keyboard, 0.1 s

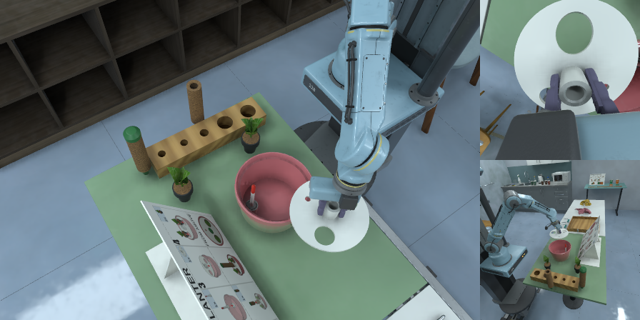R 242 836 363, -3 97 -26, -99 0 11, 35. Camera 1011, 2 86 51, 100 -2 0

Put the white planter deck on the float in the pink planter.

> a12 r6 w11 q6 x9
